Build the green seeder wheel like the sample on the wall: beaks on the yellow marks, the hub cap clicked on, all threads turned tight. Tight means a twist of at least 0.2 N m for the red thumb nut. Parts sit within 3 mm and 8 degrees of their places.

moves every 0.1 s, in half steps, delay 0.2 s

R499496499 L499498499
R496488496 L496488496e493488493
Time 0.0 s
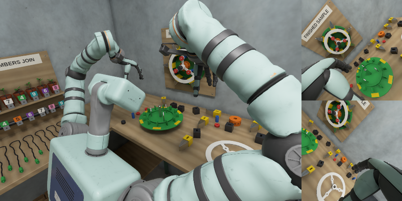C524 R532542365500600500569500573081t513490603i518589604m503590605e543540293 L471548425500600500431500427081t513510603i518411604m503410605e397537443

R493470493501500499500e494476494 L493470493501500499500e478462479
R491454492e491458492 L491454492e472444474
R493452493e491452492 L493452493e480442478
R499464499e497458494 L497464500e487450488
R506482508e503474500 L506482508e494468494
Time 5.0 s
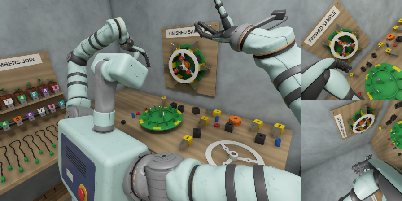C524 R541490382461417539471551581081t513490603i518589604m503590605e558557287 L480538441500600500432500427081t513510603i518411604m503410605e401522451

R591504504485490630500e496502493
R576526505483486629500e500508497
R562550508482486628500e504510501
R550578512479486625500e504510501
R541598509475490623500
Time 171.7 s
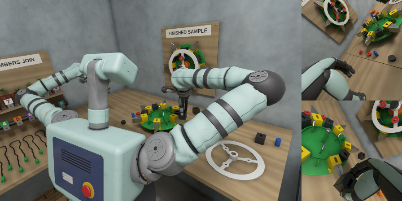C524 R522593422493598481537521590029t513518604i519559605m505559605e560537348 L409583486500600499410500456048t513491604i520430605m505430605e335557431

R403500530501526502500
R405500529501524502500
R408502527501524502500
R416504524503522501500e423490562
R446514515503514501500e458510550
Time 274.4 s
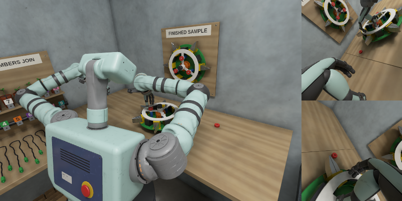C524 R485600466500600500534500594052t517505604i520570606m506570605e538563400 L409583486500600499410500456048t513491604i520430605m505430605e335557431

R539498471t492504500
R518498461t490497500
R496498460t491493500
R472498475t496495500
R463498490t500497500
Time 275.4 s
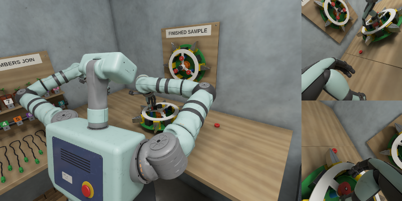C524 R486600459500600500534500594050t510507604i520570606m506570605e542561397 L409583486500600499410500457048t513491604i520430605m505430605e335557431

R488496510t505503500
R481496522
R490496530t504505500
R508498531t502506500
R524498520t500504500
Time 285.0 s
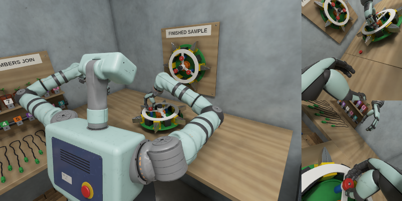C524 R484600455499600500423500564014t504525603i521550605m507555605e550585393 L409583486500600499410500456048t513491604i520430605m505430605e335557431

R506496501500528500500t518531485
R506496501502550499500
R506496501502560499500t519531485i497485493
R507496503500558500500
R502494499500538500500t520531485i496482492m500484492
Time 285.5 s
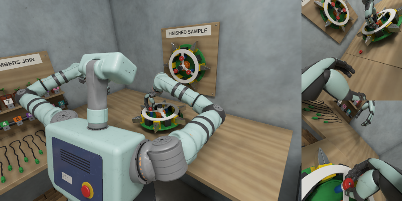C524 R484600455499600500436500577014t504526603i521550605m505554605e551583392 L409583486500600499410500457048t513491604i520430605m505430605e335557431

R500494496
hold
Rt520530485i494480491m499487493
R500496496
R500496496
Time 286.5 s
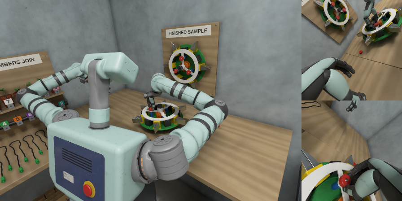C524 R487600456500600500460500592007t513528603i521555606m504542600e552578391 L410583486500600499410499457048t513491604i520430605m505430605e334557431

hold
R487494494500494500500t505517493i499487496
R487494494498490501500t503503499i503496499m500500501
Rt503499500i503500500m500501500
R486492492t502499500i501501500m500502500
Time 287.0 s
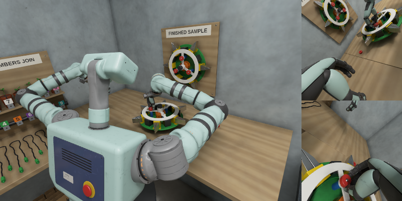C524 R486600456500600501459499591006t509530603i519555606m504541599e552578391 L410583486500600499410500457048t513491604i520430605m505430605e334557431

R486476492t502499500i501501500m500504501
R489456490t502501500i501500500m500503501
R500432488500496500500t502497500i501503499m500507501
R526426488502494499500t501490501i499508499m501515503
R562452482500488500500t501487501i498509499m501519504
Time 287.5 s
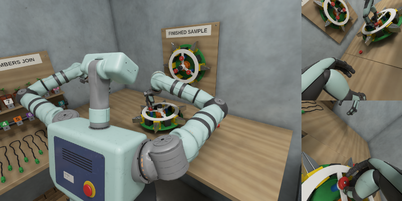C524 R485596456499600500457500590012t511526603i522557606m504543600e551575392 L410583486500600499410500456048t513491604i520430605m505430605e334557431

R591484476500484500500m501515504
R601506472501484502500m500509502
R600516470500484500500
R597520470499482498500i499500500m500502500e535540447
R594520469499482498500
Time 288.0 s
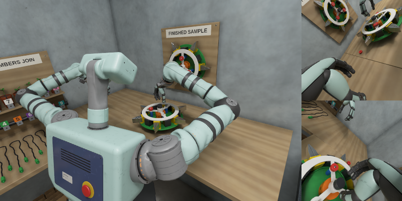C524 R503587451499600500447499585038t512514604i521566605m505564605e560574381 L410583486500600499410500457048t513491604i520430605m505430605e335557431

R597522470500482500500
R598522472500484500500m500501500
R598522472499484498500
R598522472499482498500
R597520470499482498500
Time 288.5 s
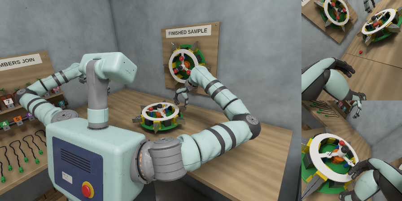C524 R532594442499600501432499574041t512513604i520566605m505566605e570583363 L409583486500600499410500457048t513491604i520430605m505430605e335557431

R595520471499484498500
R595520471499484498500
R593522472499482498500
R583532474499484498500
R565540480499488498500
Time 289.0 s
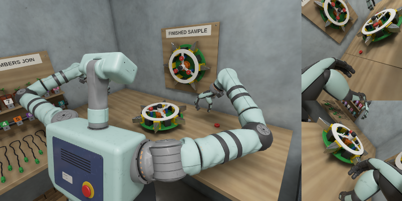C524 R559601435499600500421499561041t512513604i520566605m505566605e572585356 L409583486500600499410500457048t513491604i520430605m505430605e335557431

R537540488
R511532495
R501518497
hold
hold
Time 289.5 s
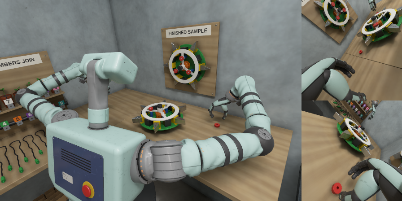C524 R571610431499600500417499555041t512513604i520566605m505566605e572589355 L410583486500600499410500457048t513491604i520430605m505430605e335557431

hold
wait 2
R497496499
hold
hold
R498498497
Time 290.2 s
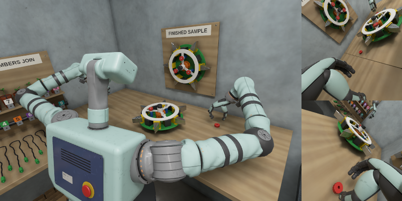C524 R571611432500600500417500556041t512513604i520566605m505566605e572589355 L409583486500600499410500457048t513491604i520430605m505430605e335557431

hold
R499498498
R501510497502498499500
R501522497t500503500i500497500m500498500
R501532497t500505500i500495500m500495500
R499536498i500495500
R499532498t500504500i500495500m500496500
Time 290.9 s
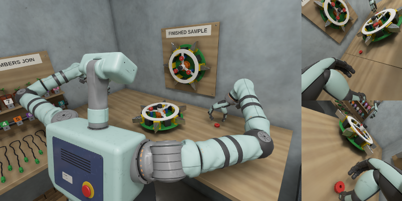C524 R571615432500600500416500555038t512514604i520565605m505565605e572592354 L409583486500600499410500456048t513491604i520430605m505430605e335557431

R499524498t500503500i500495500m500496500
R499512498t500503500i500495500m500496500
Rt500503500i500495500m500496500
Rt500503500i500495500m500496500
Rt500504500i500495500m500496500
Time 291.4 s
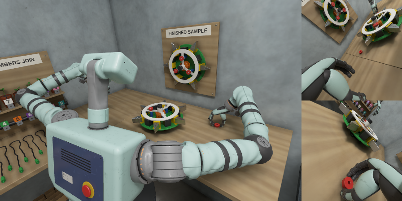C524 R571622432500600500416500555025t512520604i520557605m505558605e571595354 L410583486500600499410500457048t513491604i520430605m505430605e335557431

Rt500499500i500499500m500496500
Ri500501500m500496500
Rm500495500
Rt501503500i500498500m501500500
Rt501508499i500496499m500500499
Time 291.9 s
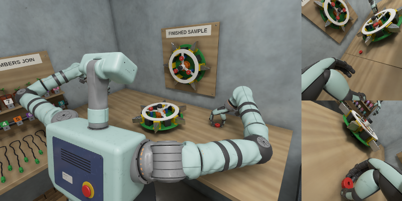C524 R571622432500600500416500555022t512520604i520554606m505553605e571595354 L409583486500600499410500456048t513491604i520430605m505430605e335557431

Ri499496499m500499499
R499494498t500508499i499496499m500497499
R499478498t500508498i499495498m500496498
R493462500t500509498
R475452509500496500500t501510497i499494498m500495498
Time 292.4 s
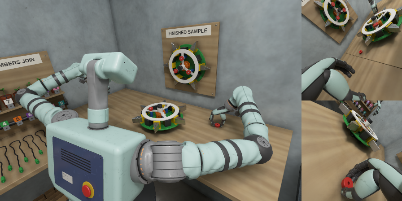C524 R571621432500600500416500555019t513522605i520554605m505553605e571594354 L410583486500600499410500457048t513491604i520430605m505430605e335557431

R455450519500492500500
R434454530500490500500t501511498
R416458539500488500500t501511498
R410458540500486500500i499494499
R409458539501486502500
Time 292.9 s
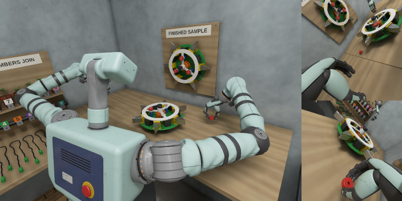C524 R562610436500600500414500550018t512522604i520553605m506552605e571590359 L410583486500600499410500456048t513491604i520430605m505430605e335557431

R410458540501486502500t501512497i499493498m499495498
R410460540501486502500m499494498e465488569
R410460540501486502500e459486571
R410460540500486500500
R411458539502486499500t502513496
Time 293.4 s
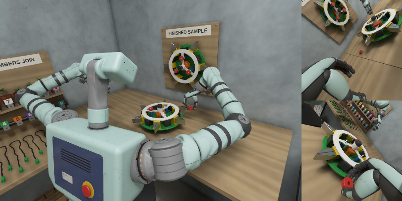C524 R537600448500600500408500538018t512522605i520553605m505552605e564585376 L409583486500600499410500456048t513491604i520430605m505430605e335557431

R413462538503486501500t502514496i499492498
R416474536501486502500
R428490531501488502500
R457510518m500494498
R486524504
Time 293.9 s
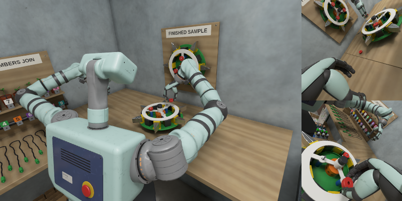C524 R512591460500600500403500525018t512522604i520553606m505552605e550578393 L409583486500600499410500456048t513491604i520430605m505430605e335557431

R501518497
hold
hold
hold
hold
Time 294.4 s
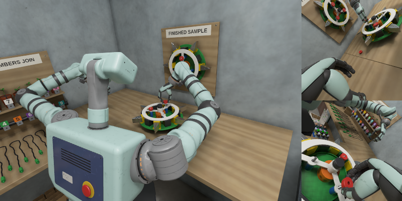C524 R507594462500600500403500523018t512522604i520553606m505552605e547580396 L410583486500600499410500457048t513491604i520430605m505430605e335557431

hold
R502498496
R502498496
hold
hold
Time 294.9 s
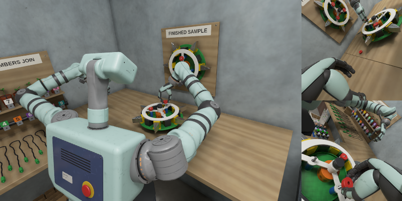C524 R507594462500600500403500523018t512522604i520553606m505552605e547581396 L409583486500600499410500457048t513491604i520430605m505430605e335557431

R501500497
R501504497499498498500
R501506497
R500506496
R500506496
R502504496
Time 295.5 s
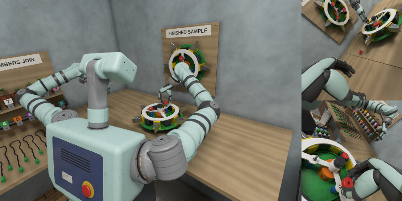C524 R507596463500600500402500522018t512522604i520553606m505552605e547581396 L409583486500600499410500456048t513491604i520430605m505430605e335557431

R501504497
R501506497
R500508496
R500506496
R502504496
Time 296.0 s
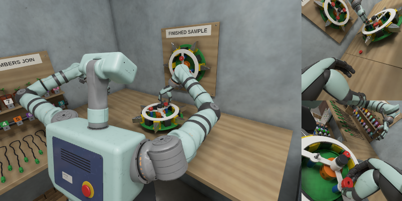C524 R507598463500600500402501522018t512522604i520553606m505552605e547583396 L409583486500600499410500456048t513491604i520430605m505430605e335557431

hold
hold
R502500496500530500500
R502500496500562500500
R502498496502572499500
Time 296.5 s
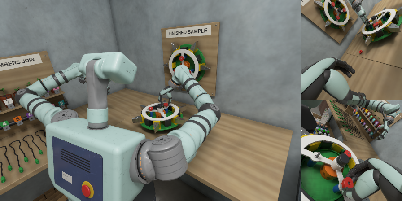C524 R507599463500600500403500525018t512522604i520553606m505552605e547584396 L409583486500600499410500456048t513491604i520430605m505430605e334557431

R502500496502574499500
R502500496501574502500
R500498496501570502500t503510498i499494498m500495498e517490482
R500498496500546500500t501503499i500498499m500498499
R501498497500522500500t500499500i500501500m500501500
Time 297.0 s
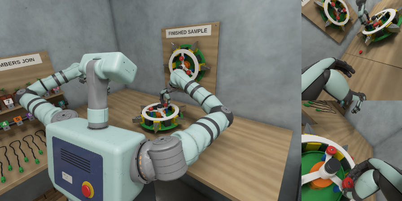C524 R507599463500600500440500580018t511522604i520553606m505552605e556583387 L409583486500600499410500457048t513491604i520430605m505430605e335557431

R498498501t501499500i500502500m500501500
R496498505t501499500i500502500m500502500
R495496510t501498500i500503500m500503500
R492494514t502496500i500507500m500507500
R480496510t502493500i500512500m500512500
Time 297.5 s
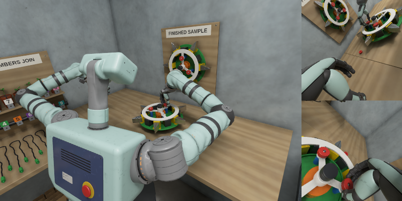C524 R506599464500600500454501589026t510516605i520555605m505555605e556581387 L409583486500600499410500457048t513491604i520430605m505430605e335557431

R468496506t503492499i500513500m500513500
R468496513i500508500
R477496524t505500500m500504500
R498496530t503503500
R516498530t500505500
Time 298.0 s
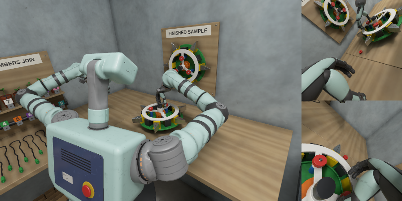C524 R500599468501600499454501589055t515502604i520569605m505569605e551580392 L409583486500600499410500456048t513491604i520430605m505430605e335557431

R531498519t495506500
R540498503t490506501
R541498486t483504501
R534500472t481495501
R514502463t483486501
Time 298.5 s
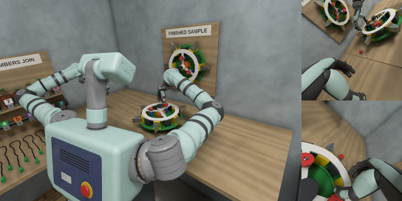C524 R505599472500600500455500589036t523521603i520569605m505569605e551581392 L409584487500600499410500456048t513491604i520430605m505430605e335557431

R492500460t489479501
R471498473t496481500
R461496491t502489500
R468496513t506501501
R483498525t507506501
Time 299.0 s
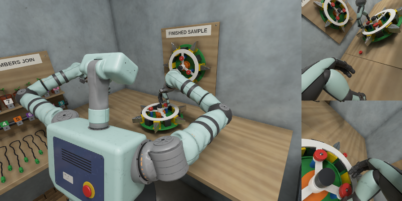C524 R502599465501600500454500589054t505502604i520569605m505569605e554581390 L409583486500600499410500457048t513491604i520430605m505430605e335557431

R502498529t506511501
R517498532t502514500
R532498520t496514500
R543500504t490512500
R541502486t488504500
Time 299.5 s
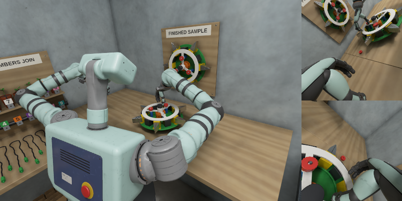C524 R502599472500600499454501589046t524511604i520569605m505569605e550580394 L409583486500600499410500456048t513491604i520430605m505430605e335557431

R529500470t489497500
R506498461t492491500
R484496463t496489501
R469496477t501490501
R464496492t505492501
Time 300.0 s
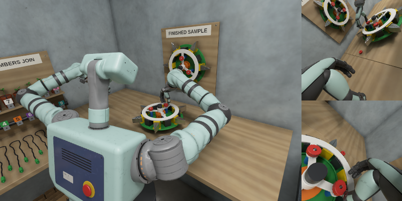C524 R507600467500600500454500589041t506516603i520569605m505569605e554581389 L410583486500600499410500457048t513491604i520430605m505430605e335557431

R469498510t508497501
R479498527t509502501
R497496533t507507501
R516498533t502510500
R533498519t497512500
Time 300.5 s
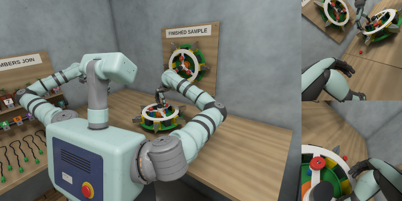C524 R500599470500600499454501589057t518499604i520569605m505569605e550580393 L409583486500600499410500457048t513491604i520430605m505430605e335557431

R543500504t491511500
R542500488t487506500
R532500473t485497501
R512502462t487489501
R488500463t492483502
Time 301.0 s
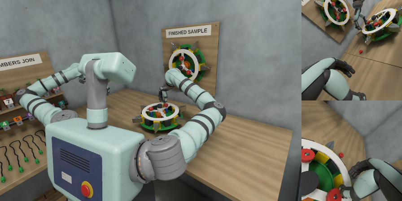C524 R506599471500600500454500589032t518524602i520569605m505569605e552581392 L409584487500600499410500456048t513491604i520430605m505430605e335557431

R469498473t498483501
R458496489t504487501
R463496509t507493501
R478498526t508499501
R501498532t507504501
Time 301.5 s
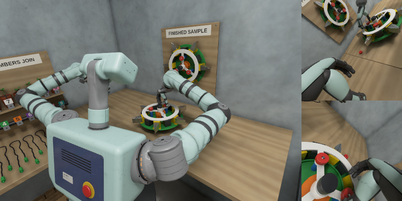C524 R500600466501600500454500589057t506500604i520569605m505569605e553580391 L409583486500600499410500457048t513491604i520430605m505430605e335557431

R522498531t504508501
R539498520t499510500
R548500508t494511500
R547500492502500499500t488510501
R537500477t481506501
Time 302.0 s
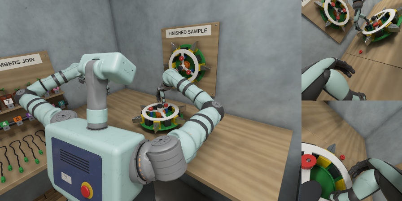C524 R503599472500600499454501589053t531504603i520569605m505569605e550580393 L409583486500600499410500456048t513491604i520430605m505430605e335557431

R519500469t476501502
R501502468t473494502
R501502478t473490502
Rt477493500
Rt478498497
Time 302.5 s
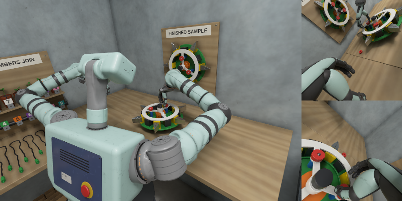C524 R505599466500600500455500589044t523513604i520569605m505569605e555581389 L409583486500600499410500457048t513491604i520430605m505430605e335557432

Rt492500499
Rt506500501
Rt512500502
R501496494
R500496496t506501501
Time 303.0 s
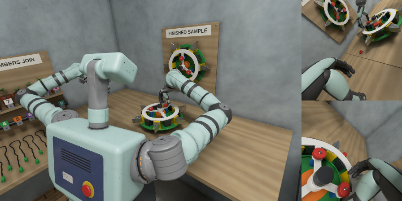C524 R505600466501600500454500589048t505508604i520569605m505569605e555581388 L409583486500600499410500457048t513491604i520430605m505430605e335557431

hold
Rt503502500
Rt503502500
hold
R489498497t504503500
R472500496e487510513
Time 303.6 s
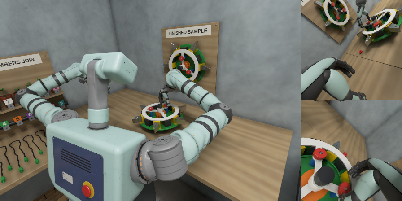C524 R505599465501600500454500589049t512508605i520569605m505569605e555580388 L409583486500600499410500457048t513491604i520430605m505430605e335557431

R464500504501500502500
R473498517t501504500
R492498529t499501500
R513498532t498499500
R529496524
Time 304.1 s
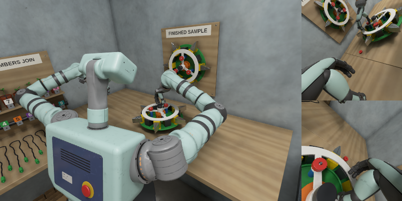C524 R499600468500600500454500589046t515510605i520569605m505569605e552581392 L409583486500600499410500456048t513491604i520430605m505430605e334557431

R541496509t495498500
R542498492t494496500
R534500476t493493500
R514498463t496491500
R489496460
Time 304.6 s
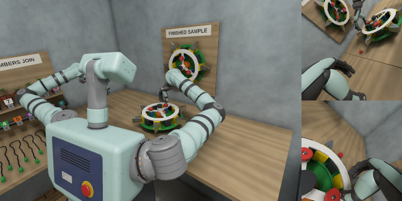C524 R506600472500600500454500589042t512515604i520569605m505569605e551582392 L409583487500600499410500456048t513491604i520430605m505430605e335557431

R472496470t501499500
R462498484t503501500
R463496502t504503500
R473496517t504505500
R491498527
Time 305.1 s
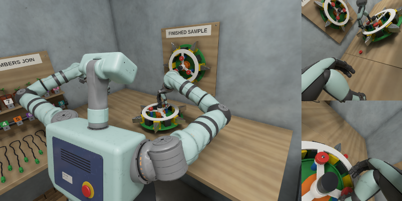C524 R501600465500600500454500589051t511505604i520569605m505569605e554582389 L409583486500600499410500457048t513491604i520430605m505430605e335557431

R513498532
R529496524t499501500
R542496511
R543498494t494497500
R533500474t493493500
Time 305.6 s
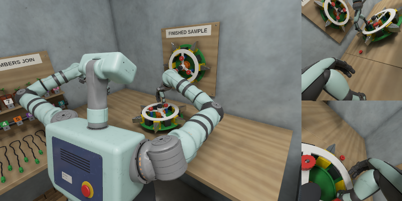C524 R502600473500600500454500589043t518514604i520569605m505569605e550581394 L409583486500600499410500456048t513491604i520430605m505430605e335557431

R513498464t495492500
R490496461t498492500
R472496470t501497500
R462498484t503499500
R462496500t504502500
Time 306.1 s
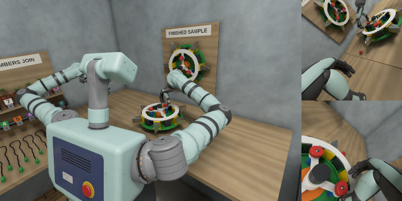C524 R505600466500600501454499589051t508506604i520569605m505569605e555582389 L409583486500600499410500457048t513491604i520430605m505430605e335557431

R473496517t504504500
R491498527t502504500
R513498532t501504500
R529496524
R542498511t495503500
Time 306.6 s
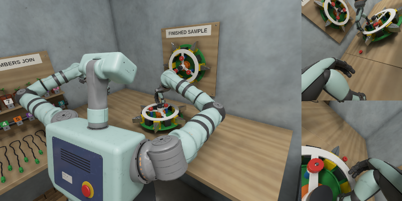C524 R500600471500600500454500589049t518508604i520569605m505569605e550581393 L409583486500600499410500456048t513491604i520430605m505430605e335557431

R545500496t491499501
R534500476t490494501
R515498464t493492501
R490496461t498494500
R483496466t502504500i500495500m500495500
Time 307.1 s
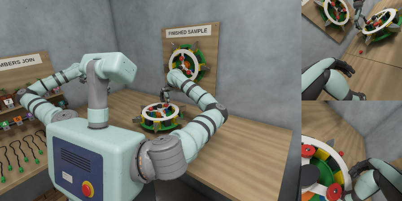C524 R508600469500600500454500589046t510511605i520569605m505569605e554582389 L410583486500600499410500457048t513491604i520430605m505430605e335557431

R495496473t504498500
R504496481t504497500i500495500m500495500
R508498483t502504499m500498499
R508498486498480501500t501517498i499494499m500495499
R505498492500446500500t500503500i500499500m500499500
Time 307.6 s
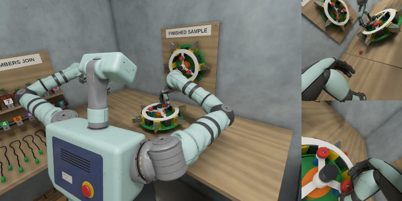C524 R506600463500600500454500589043t512508605i520564606m505564605e557582386 L409583486500600499410500456048t513491604i520430605m505430605e335557431

R501498497500422500500t500502500i500499500m500499500e475526528
R499498498500416500500t500497500i500502500m500501500
R499498498500414500500m500501500
R501496497500414500500
R500496496502432499500t500504500i500496500m500496500
